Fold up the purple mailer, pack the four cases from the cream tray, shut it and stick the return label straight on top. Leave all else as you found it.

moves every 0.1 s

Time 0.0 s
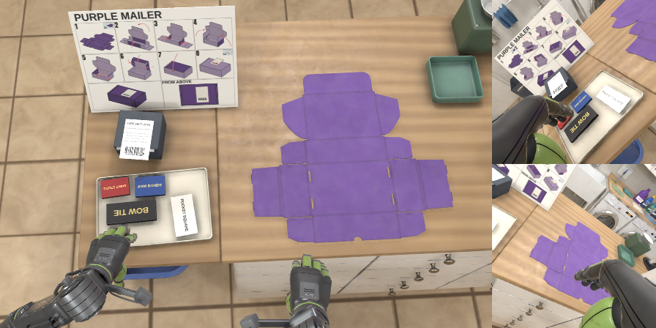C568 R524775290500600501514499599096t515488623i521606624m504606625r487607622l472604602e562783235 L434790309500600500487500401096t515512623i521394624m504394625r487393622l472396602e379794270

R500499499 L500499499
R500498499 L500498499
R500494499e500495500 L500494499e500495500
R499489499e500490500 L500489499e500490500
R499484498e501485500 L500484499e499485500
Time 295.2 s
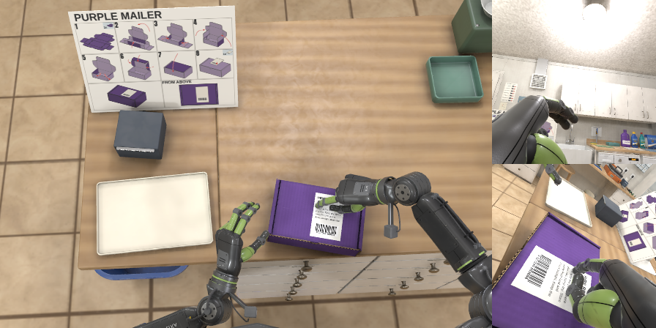C568 R561826353494600501405494530000t533578594i530611621m505540564r490538559l478537555e623775282 L507802335564523573532579447073t515497625i524409626m506410626r490460566l478461560e416837263

R511501515i498498501
R517501505i498497501
R521502498
R523502494i498494502
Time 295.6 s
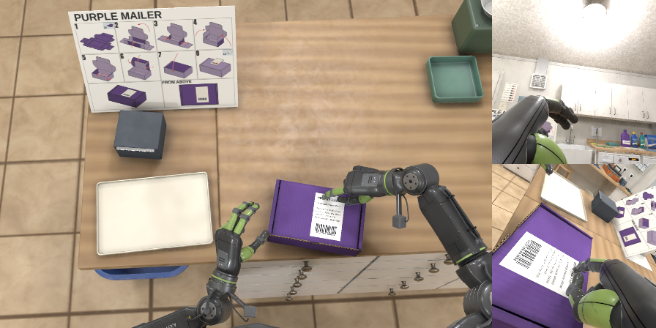C568 R567826357494600502405494530000t533578594i529613620m505540564r490538559l478537555e623777283 L507802335564523573532579447073t515497625i524409626m506410626r490460566l478461560e416837263

R521503492
R517504489
R509504481i499493503
R501503474i500492503
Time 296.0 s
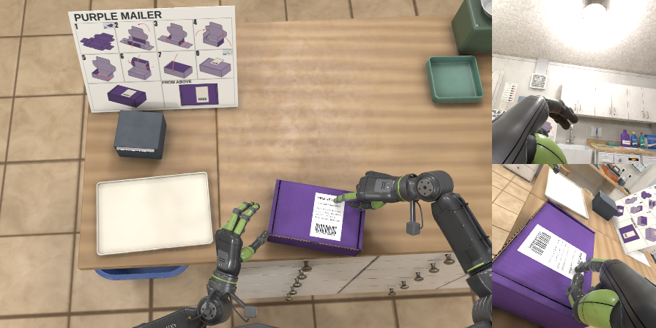C568 R574827353494600502405493531000t533578594i526614619m505540564r490538559l478537555e627777277 L507802335564523573532579447073t515497625i524409626m506410626r490460566l478461560e416837263

R496503470
R495503469i502491503
R495503469i502491503
R495502470i502491503
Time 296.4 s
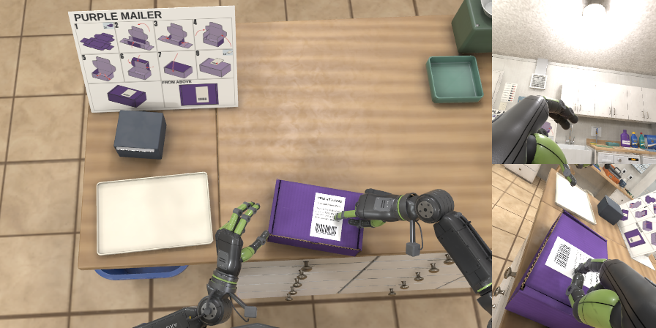C568 R572827341494600503405493531000t533578594i526611620m505540564r490538559l478537555e633777269 L507802335564523573532579447073t515497625i524409626m506410626r490460566l478461560e416837263

R495502470i503491503
R495503471
R496503480i503492503
Ri503493503
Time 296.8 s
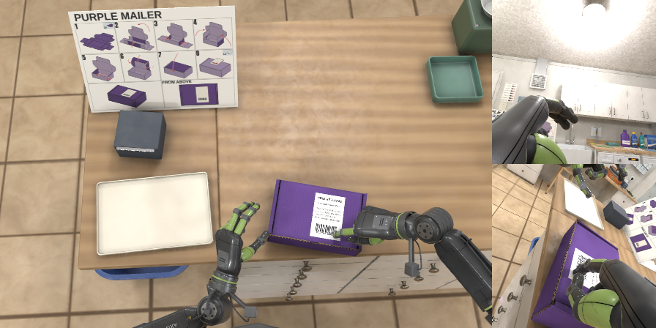C568 R570826332494600503405493531000t533578594i528608622m505540564r490538559l478537555e636777262 L507802335564523573532579447073t515497625i524409626m506410626r490460566l478461560e416837263

Ri503494502
Ri503495502
R500501496
R501492493i502496501
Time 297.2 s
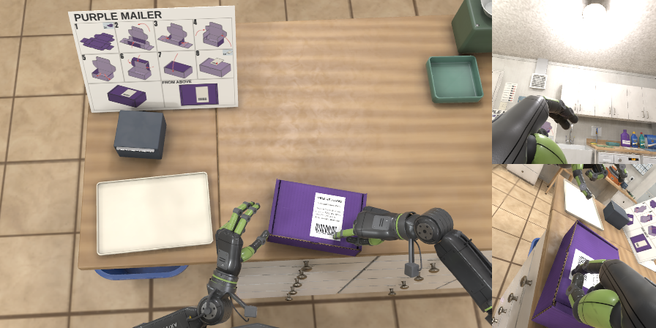C568 R570826331493600503405493531000t533578594i529607623m505540564r490538559l478537555e636777262 L507803335564523573532579447073t515497625i524409626m506410626r490460566l478461560e416837263

R503484488
R508485478499500499500i500502499
R513494468499501500500i499506498
R513506471i498506498
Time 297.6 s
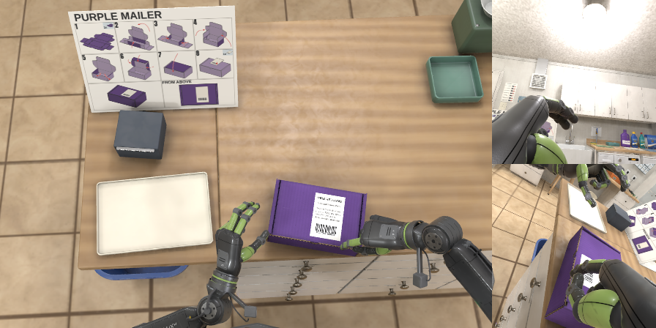C568 R574822323495600501405494531000t533578594i530606623m505540564r490538559l478537555e640775254 L507802335564523573532579447073t515497625i524409626m506410626r490460566l478461560e416837263

R509515481500501499500
R505521494
R503520502e499503502
R502513508
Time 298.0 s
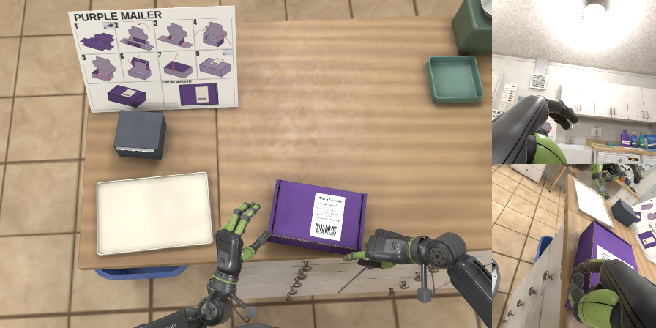C568 R577830319495600501405495532000t533578594i529610621m505540564r490538559l478537555e641776249 L507802335564523573532579447073t515497625i524409626m506410626r490460566l478461560e416837263

R502504511
R502500513
R501498513
R501498513
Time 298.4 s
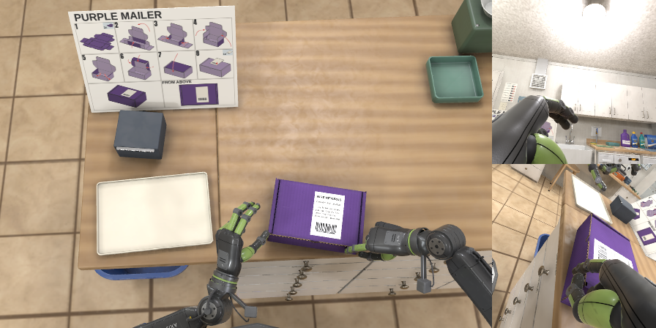C568 R578831324496600501405495532000t533578594i529609622m505540564r490538559l478537555e640777253 L507802335564523573532579447073t515497625i524409626m506410626r490460566l478461560e416837263

R501499512
R501499507
R500499502i500501500
hold
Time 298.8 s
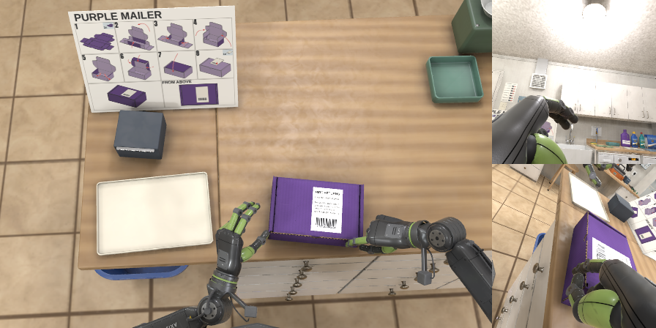C568 R579831328495600501405495532000t533578594i529610622m505540564r490538559l478537555e639778256 L507802335564523573532579447073t515497625i524409626m506410626r490460566l478461560e416837263

hold
R501485493
R504469489i499501499
R512459492i499500500
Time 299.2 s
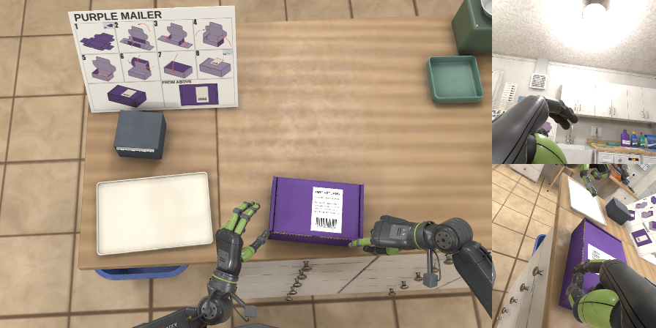C568 R580823325496600502405495532000t533578594i529610621m505540564r490538559l478537555e640776253 L507802335564523573532579447073t515497625i524409626m506410626r490460566l478461560e416837263

R520457497500500501500e504484491
R529459501i500499500
R536463502
R539466503
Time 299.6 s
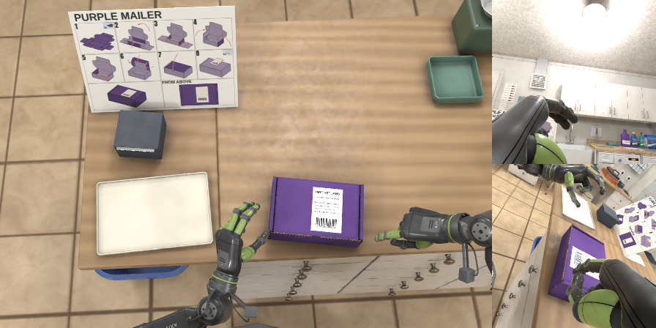C568 R594807325495600502406495532000t533578594i528609621m505540564r490538559l478537555e641770249 L507802335564523573532579447073t515497625i524409626m506410626r490460566l478461560e416837263

R537469502
R522480501
R506492500
hold
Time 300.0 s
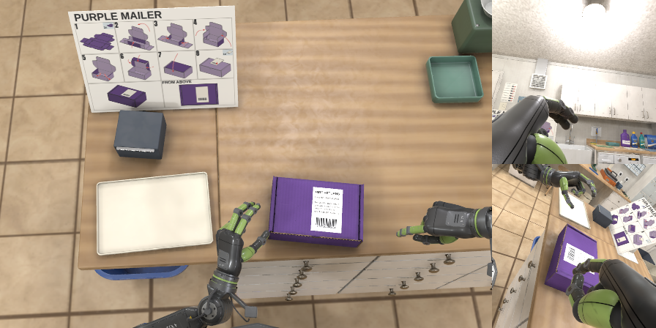C568 R603800326495600501405495532000t533578594i528610621m505540564r490538559l478537555e641768249 L507802335564523573532579447073t515497625i524409626m506410626r490460566l478461560e416837263

hold
hold
hold
R499499499
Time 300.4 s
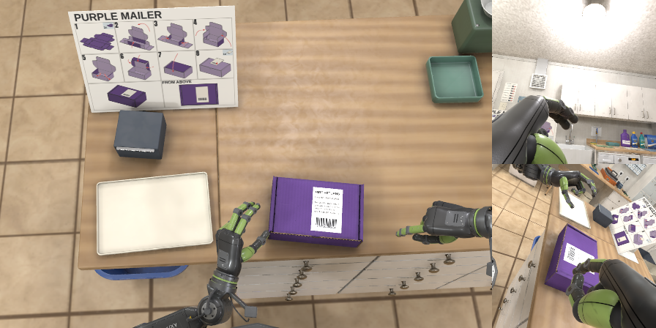C568 R602800326495600501405495532000t533578594i528610621m505540564r490538559l478537555e641768249 L507802335564523573532579447073t515497625i524409626m506410626r490460566l478461560e416837263

hold
R499499499
hold
hold
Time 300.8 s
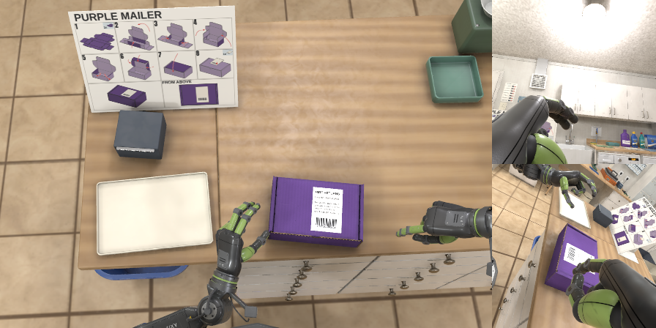C568 R603800326495600501405495532000t533578594i528610621m505540564r490538559l478537555e641768249 L507802335564523573532579447073t515497625i524409626m506410626r490460566l478461560e416837263

done
